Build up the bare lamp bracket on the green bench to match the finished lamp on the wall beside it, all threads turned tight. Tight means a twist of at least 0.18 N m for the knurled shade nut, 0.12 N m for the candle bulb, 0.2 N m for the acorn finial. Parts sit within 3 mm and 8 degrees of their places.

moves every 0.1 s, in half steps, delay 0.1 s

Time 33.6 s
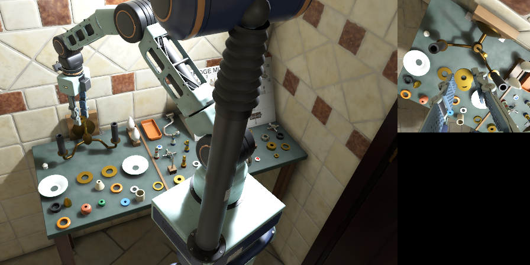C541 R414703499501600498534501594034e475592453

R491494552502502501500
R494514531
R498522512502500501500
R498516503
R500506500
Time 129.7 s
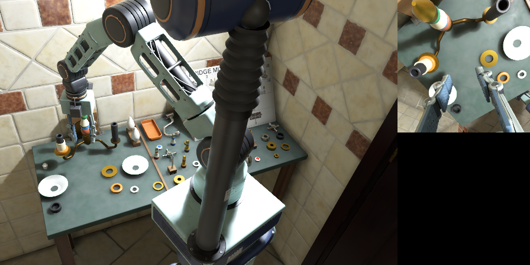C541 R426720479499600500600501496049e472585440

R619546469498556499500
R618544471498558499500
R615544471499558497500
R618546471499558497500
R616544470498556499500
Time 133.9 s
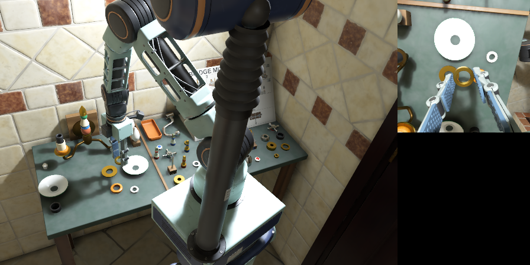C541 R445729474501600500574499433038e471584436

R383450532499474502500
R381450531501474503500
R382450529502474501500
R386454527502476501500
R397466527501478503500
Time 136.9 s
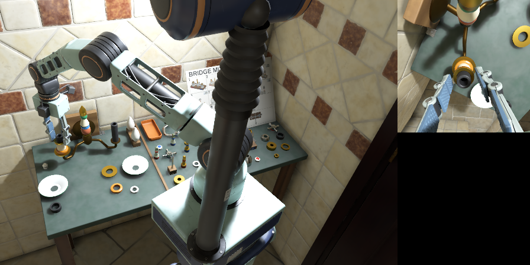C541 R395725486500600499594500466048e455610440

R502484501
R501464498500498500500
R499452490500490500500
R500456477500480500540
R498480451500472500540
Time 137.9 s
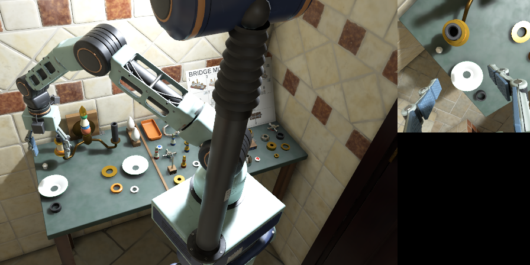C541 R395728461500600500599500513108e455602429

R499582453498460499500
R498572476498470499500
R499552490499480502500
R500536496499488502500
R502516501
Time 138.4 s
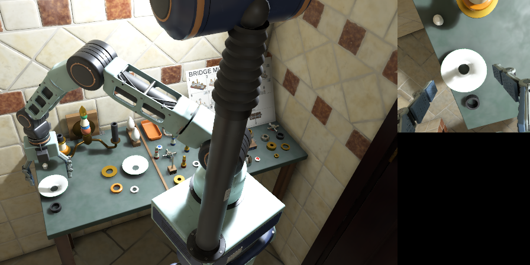C541 R395745454501600499592500538109e451611430

hold
hold
hold
R500510500
R500522500
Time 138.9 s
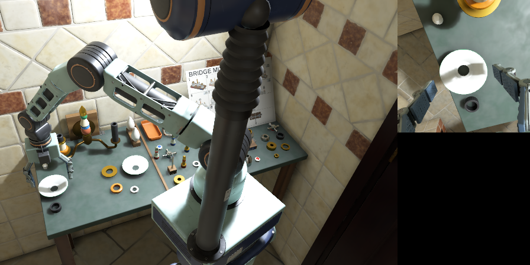C541 R395746454500600499592500538109e450612431

R498530499
R498530499
R500526500
R500520500502498501485
R500512500
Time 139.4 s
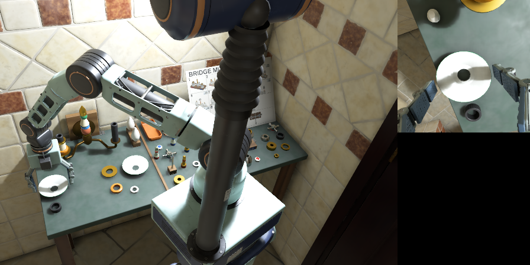C541 R395754454500600499592500539109e449618431

R500504500500500500500
hold
hold
hold
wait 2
R500482500
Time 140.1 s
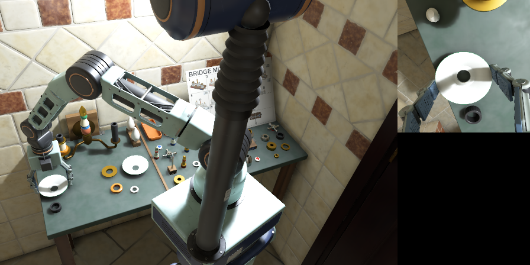C541 R395754454500600500592500539099e449618431

R500462500
R500432500
R502410501
R500390509
R500386521
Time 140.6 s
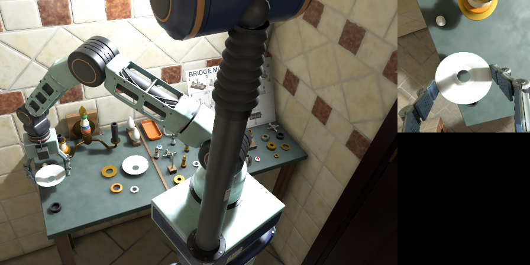C541 R395734455500600500592500539099e454604429

R502398549498498499500
R502414577
R503442596500496500500
R502462600
R504482590501496498500
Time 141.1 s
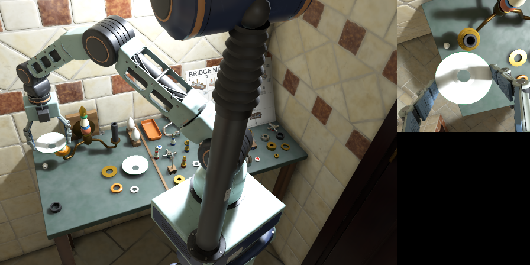C541 R395714475500600499591500541099e460598438

R502496573
R501508547
R500516523
R500512507
R499504502
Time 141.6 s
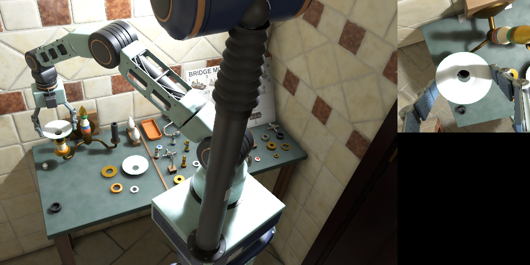C541 R396716486501600499591500542099e460604444

hold
hold
R498508499
R498516499
R498524499
R500526500
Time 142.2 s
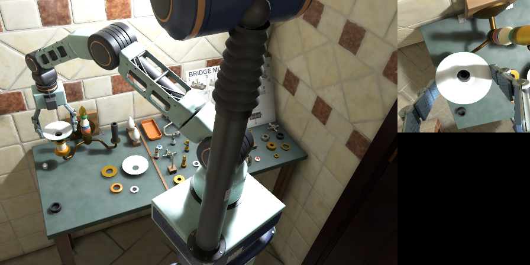C541 R395718486501600499591500542099e459606444

R500526500
R500520500
R500512500
hold
hold
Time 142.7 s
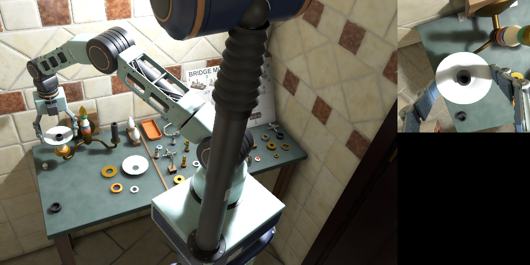C541 R395723486501600499591500542099e459608445

hold
R500500500500500500510
R500500500500500500509
hold
hold
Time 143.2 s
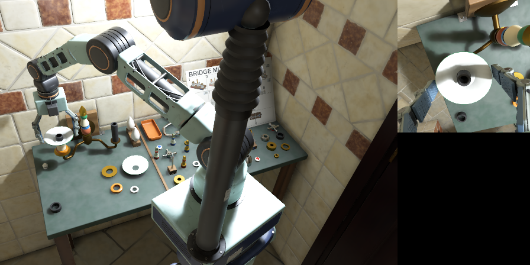C541 R395723486500600499591500542108e459608445

R500490500
R500476500
R500460496500490500500
R502450488500474500500
R505456466500458500500
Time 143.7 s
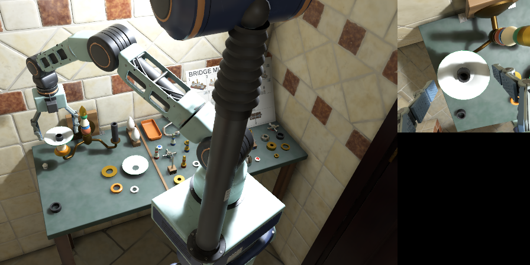C541 R395717486500600500588500547108e461603444

R507472439500444500500
R510494414500432500460
R513514397500420500460
R515528389500414500460
R514532386500412500460
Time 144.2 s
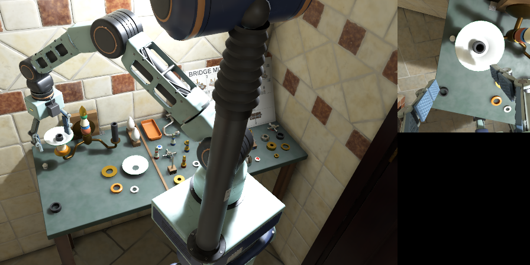C541 R398714465500600500545500590089e464592437

R513538388498410499462
R513548392499410497500
R512562410501416498500
R508574429500420500500
R506576457498430499500
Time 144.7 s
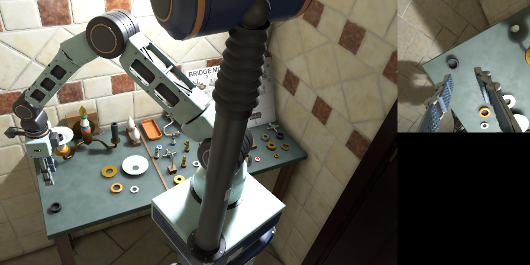C541 R402728438501600500465500594045e461594432

R503570479498442499500
R501556494499460502500
R500540500499476502500
R500522500500488500500
R500508500
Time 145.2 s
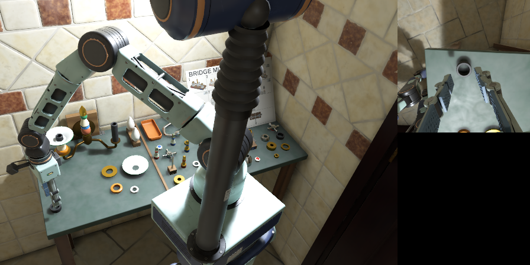C541 R403743433501600500430501572045e456603435

hold
hold
hold
R500510500
R500522500
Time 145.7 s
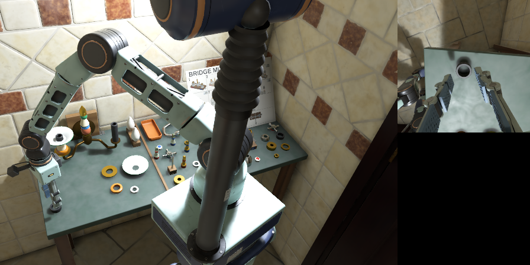C541 R403744433501600500430501571045e456604435

R500532500
R500534500
R500530500
R500520500
R500510500
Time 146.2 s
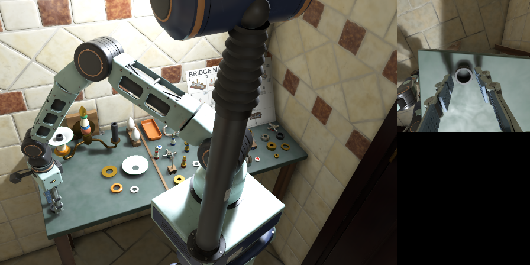C541 R403752433501600500430501571045e453610435

hold
hold
R500500500500500500485
hold
R500502500
hold
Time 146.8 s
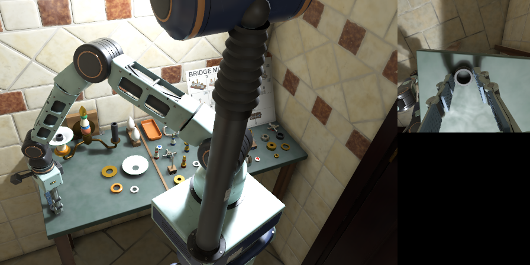C541 R403752433501600500430501571035e453610435

hold
hold
R500486500
R500466500500498500500
R500438500500484500500
R502418501500468500500
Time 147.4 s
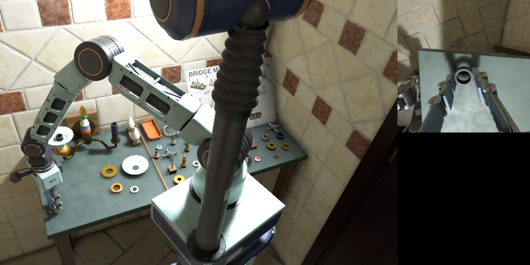C541 R403747433501600500428500570034e456605436

R500402507500444500500
R498396515498426499500
R494406538498418499500
R490422566500418500500
R489442593500414500500
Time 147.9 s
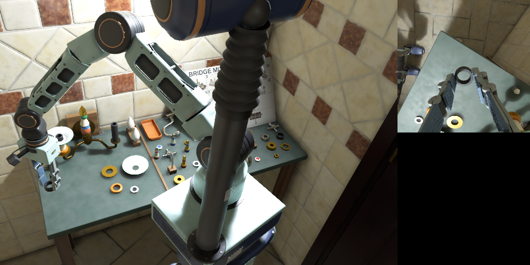C541 R402722439500600500401500516034e469593445

R486460609500410500500
R484474617500408500500
R484478617500410500500
R486484609502416501500
R489488600502422501500
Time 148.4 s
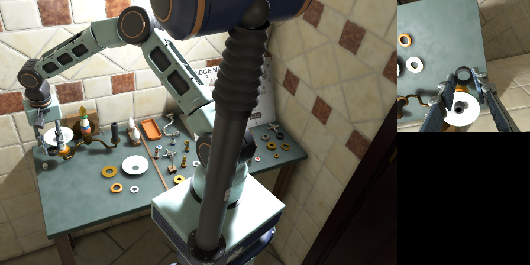C541 R398712468501600498421500439034e476603462

R491496585502434501500
R492504567502448501500
R493512540502466501500
R495518520502480501500
R499514506
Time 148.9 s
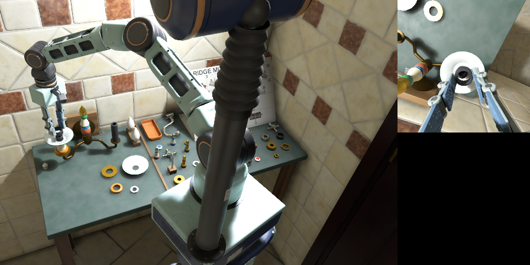C541 R396713486500600499459499409034e476613468

R499504502
hold
hold
hold
R500504500
R500510500
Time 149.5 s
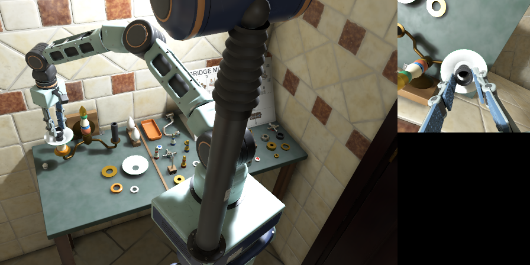C541 R396714486500600499461499408034e476613468

R500512500
R500512500
R500512500
R500512500
R500512500
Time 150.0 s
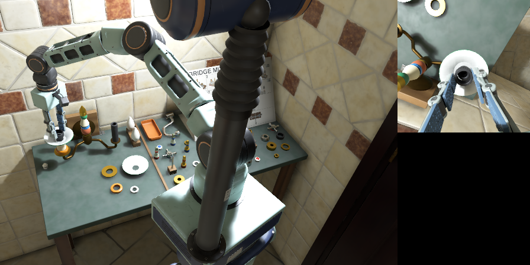C541 R396717486500600499461499408034e475615468

R500512500
R500512500
R500508500
R500500500
hold
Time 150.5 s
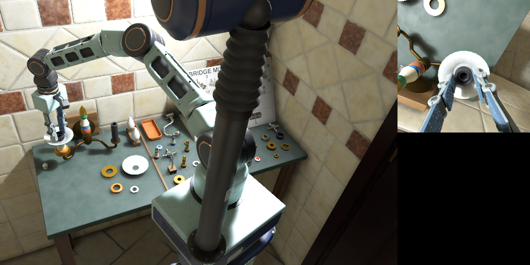C541 R396719486500600499461499408034e475615468

hold
hold
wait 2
R500500500500528500500
R500500500500560500500
R500500500500588500500
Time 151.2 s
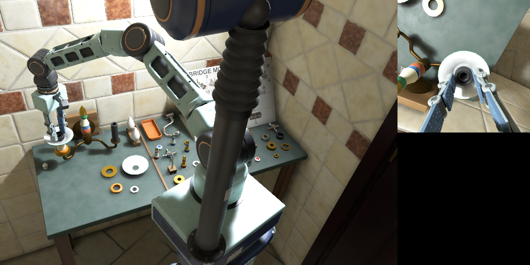C541 R396719486500600499448500415034e475614467

R500500500500606500500
R500500500498614499500
R500500500498616499500
R500500500500616500500
R500500500501616498500
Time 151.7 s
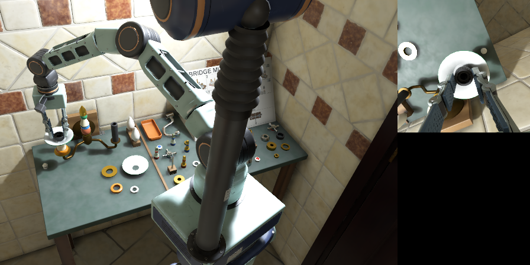C541 R396719486500600499400500498034e471610462

R500500500501614498500
R500500500500616500500
R500500500500616500500
R500500500501618498500
R500500500501618498500
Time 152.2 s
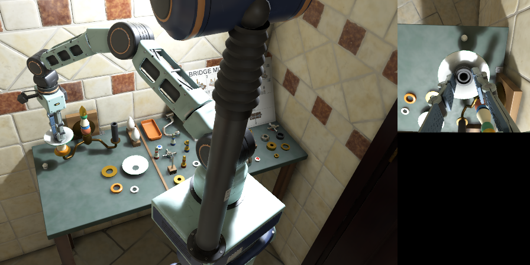C541 R396719486500600499451501587034e467607456

R500500500500616500500
R500500500500616500500
R500500500500614500500e488498484
R500500500500616500500
R500500500500618500500
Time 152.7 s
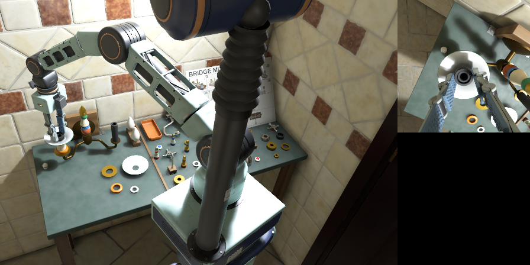C541 R396719486500600500554500584034e463606450

R500500500500618500500
R500500500500618500500
R500500500500616500500
R500500500500616500500
R500500500500618500500
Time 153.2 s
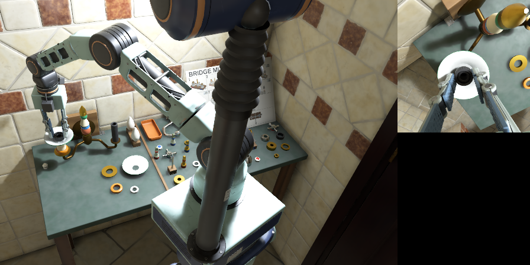C541 R396719486500600499600499491034e459606443

R500502500500616500500
R500502500502616501500
R500502500502616501500
R500502500500616500500
R500502500500616500500
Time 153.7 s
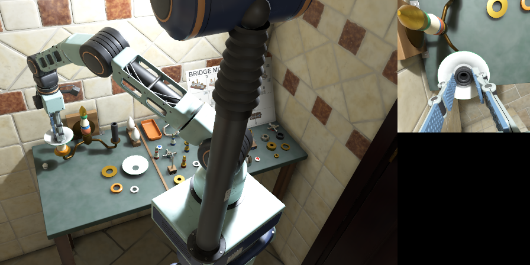C541 R396719486500600499538500408034e455607437

R500502500501616498500
R500500500501612498500
R500500500500596500500
R500500500500574500500
R500500500500544500500
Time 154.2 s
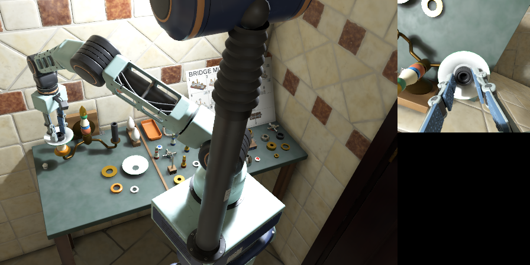C541 R396719486500600500444500417034e452610431

hold
hold
R500502500500504500510e495506497
R500502500500502500508e491510492
R500502500500474500500e498504496
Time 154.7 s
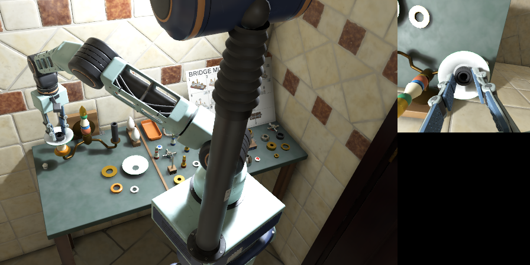C541 R396719486500600500433500426040e451611430

R500500500500442500500
R500498500500414500500
R499498502500394500500
R500500500500386500500
R500500500500384500500
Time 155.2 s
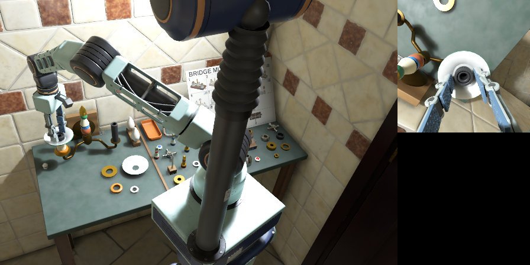C541 R395719486500600500497500400042e453609434

R500500500500384500500
R500500500500384500500
R500500500500384500500
R500500500500384500500
R500500500500384500500
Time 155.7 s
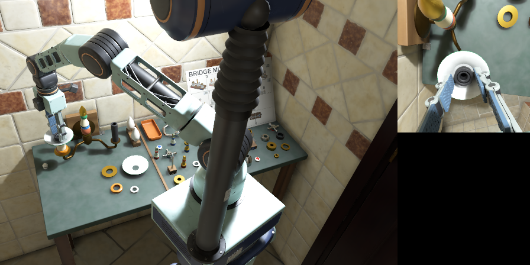C541 R396720486500600500587500451042e457607440

R500500500499384502500
R500500500500386500500
R500500500500384500500
R500500500500384500500
R502500501500384500500
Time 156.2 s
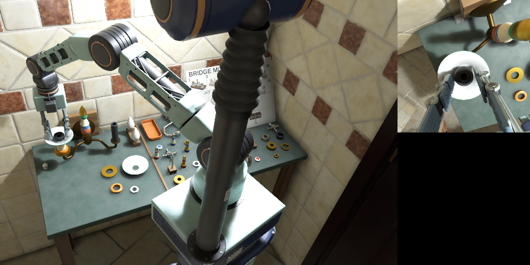C541 R395720486500600500584500555042e461606447

R500500500500386500500
R500500500500384500500
R500500500500384500500
R500500500500384500500
R500500500500384500500
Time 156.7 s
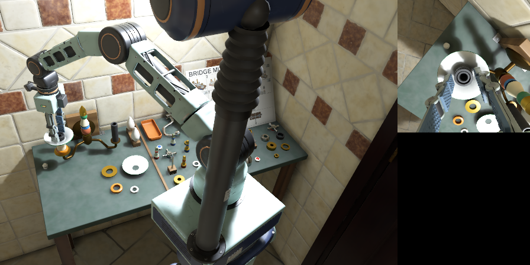C541 R396719486500600499492501600042e465607454

R500500500500384500500
R500500500500384500500
R500500500500384500500
R500500500500384500500
R500500500500384500500
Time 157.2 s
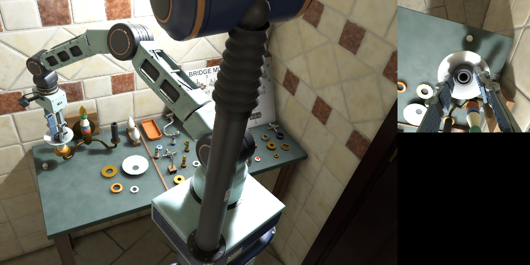C541 R396719486501600499408501539042e469610460

R500500500500384500500
R500502500500384500500
R500500500499384502500
R500500500499388502500
R502500501500402500500
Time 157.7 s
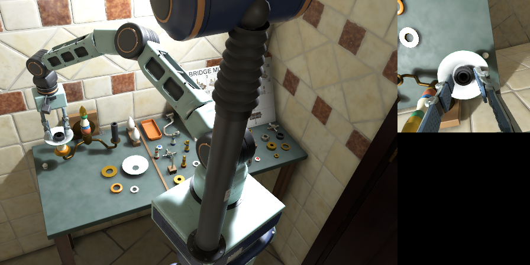C541 R396719486500600499422500437042e473613465

R500500500502424501487
R500500500502454501500
R500500500500486500500
R500500500500524500500
R500500500500558500500
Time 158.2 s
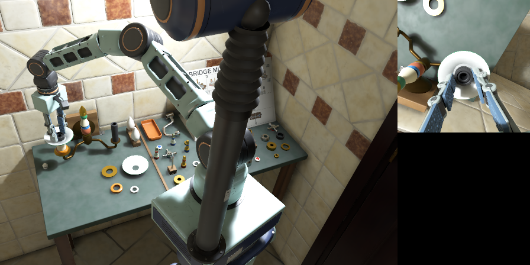C541 R396719486500600499457500410035e474614466

R500500500500586500500
R500500500500606500500
R500500500500616500500
R500500500500616500500
R500500500500616500500
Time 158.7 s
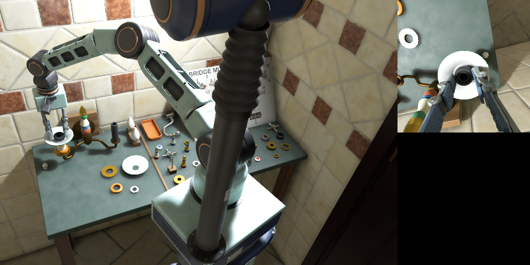C541 R396720486500600500403500477035e470610461

R500500500500616500500
R500500500500618500500
R500500500500616500500
R500502500500616500500
R500502500500616500500
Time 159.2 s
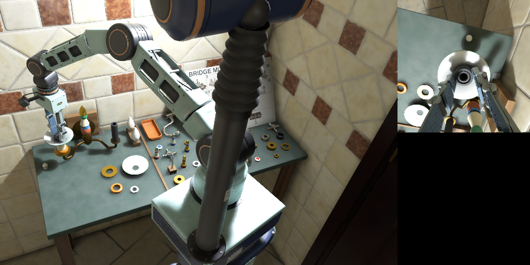C541 R396720486500600499434501575035e467608455

R500502500500618500500
R500502500500616500500
R500502500498616499500
R500502500498616499500
R500502500500614500500
